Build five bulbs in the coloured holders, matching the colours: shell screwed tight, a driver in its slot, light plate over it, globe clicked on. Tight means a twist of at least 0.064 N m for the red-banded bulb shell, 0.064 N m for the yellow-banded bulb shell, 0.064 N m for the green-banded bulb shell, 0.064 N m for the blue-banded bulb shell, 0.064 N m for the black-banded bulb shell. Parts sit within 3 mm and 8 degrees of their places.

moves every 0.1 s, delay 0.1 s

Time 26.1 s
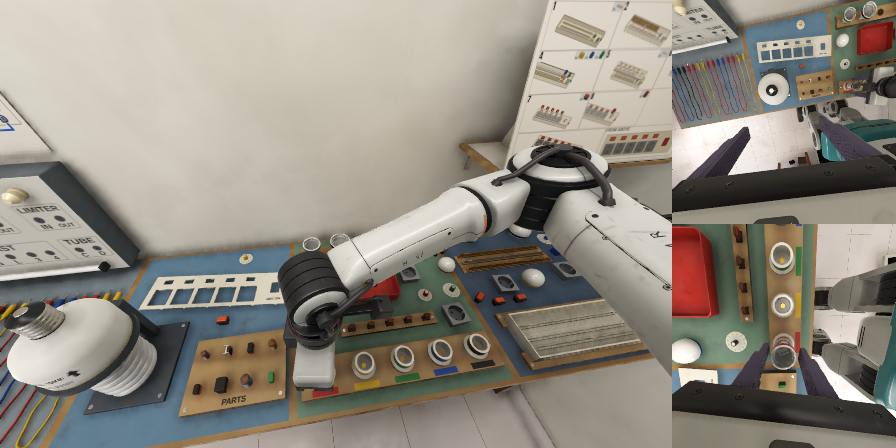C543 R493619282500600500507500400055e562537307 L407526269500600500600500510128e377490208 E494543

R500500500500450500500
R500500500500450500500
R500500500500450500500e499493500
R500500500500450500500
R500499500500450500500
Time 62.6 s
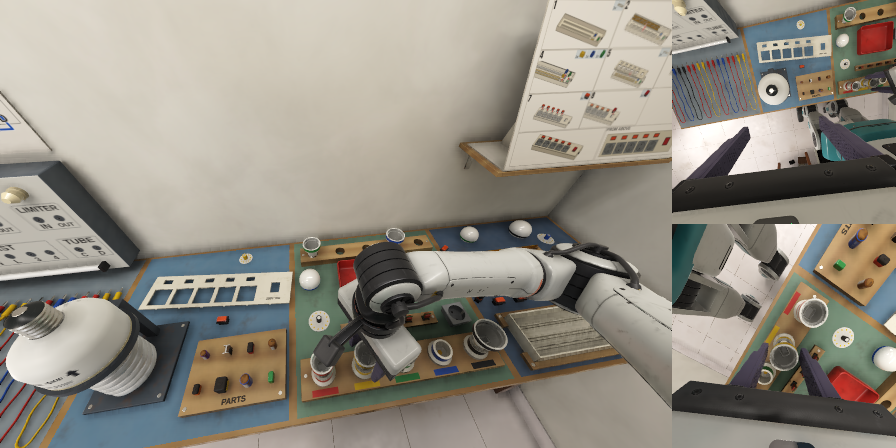C543 R514619285501600500447500585058e586567295 L407526269500600500600500510128e378490208 E494543

R500500500500497501500
R500500501500478501500
R499500500500458500500
R499500500500450500500
R500500500500448500500
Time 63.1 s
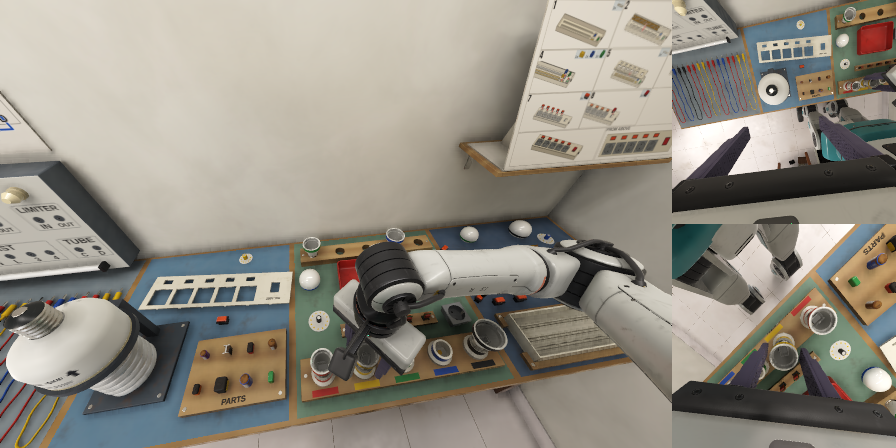C543 R513619285500600500417500555058e587564296 L407526269500600500600500510128e378490208 E494543

R501499500500448500500
R500499500500448500500
R500500500500448500500e501488504
R500500500500448500500
R500500500500448500500
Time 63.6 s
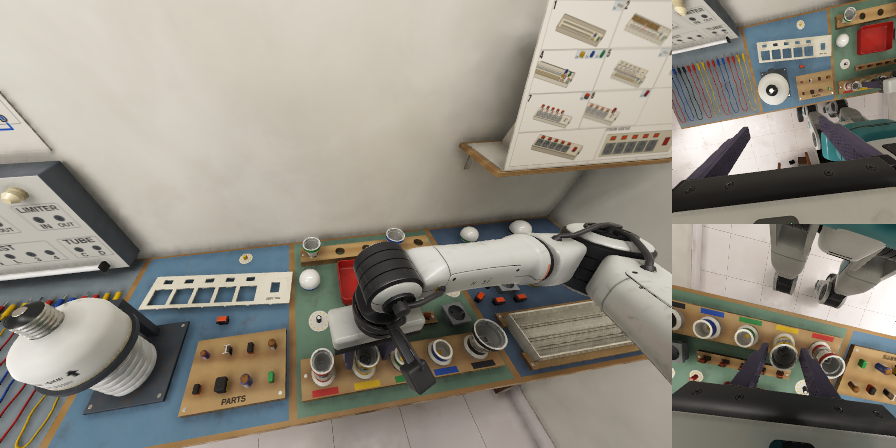C543 R513619286500600500405500469058e587559298 L407526269500600500600500510128e378490208 E494543

R500500500500448500500
R500500500500448500500
R500499500499448500500
R500499500499448500500
R500500500500448500500e500488503
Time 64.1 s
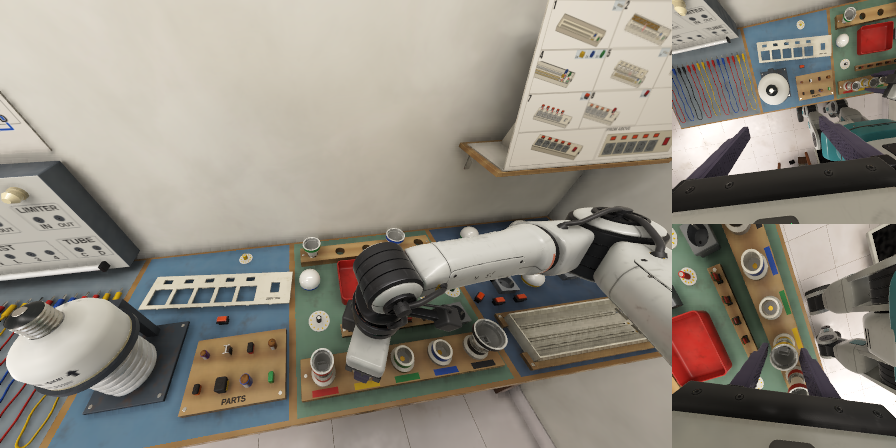C543 R513619286500600500485500401058e587553300 L407526269500600500600500510128e378490208 E494543

R500500500500448500500
R500500500500448500500
R500500500500448500500
R500499500500448500500
R500500500499448500500
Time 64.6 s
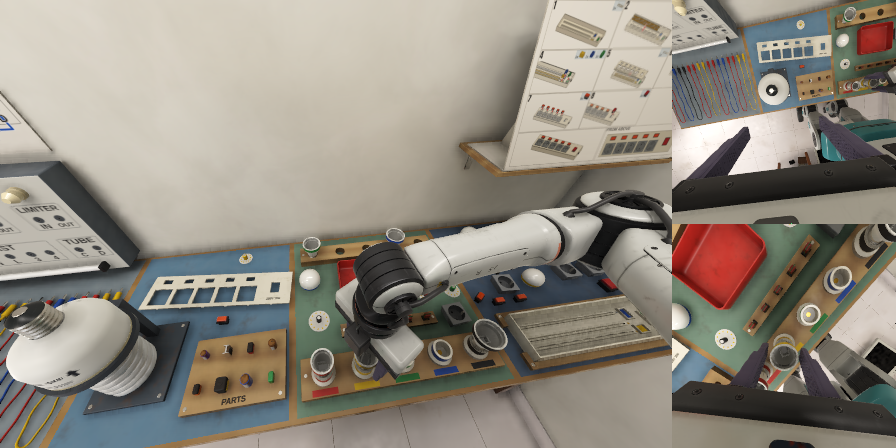C543 R513619286500600501576500434058e587548301 L407526269500600500600500510128e378490208 E494543

R500500500500447500500
R500500500500448500500
R500500500500452500500
R500499500500470500500
hold
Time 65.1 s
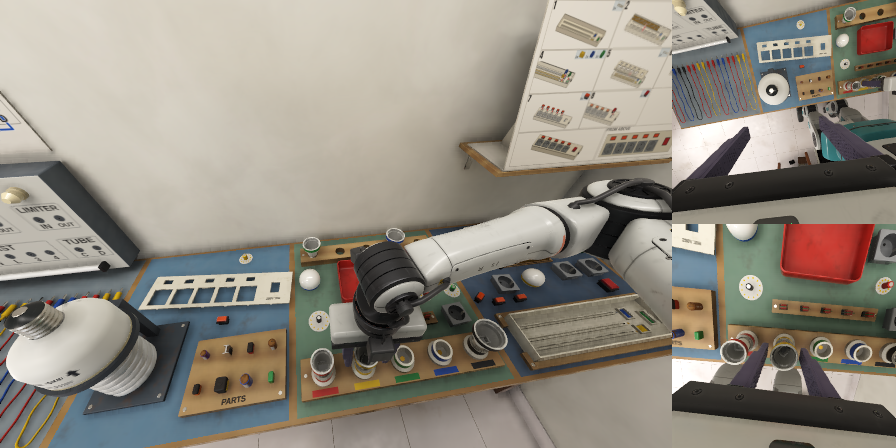C543 R513619286500600500598500522058e587545302 L407526269500600500600500510128e378490208 E494543

R500500500
R500501500500500500485
hold
R500500500
hold
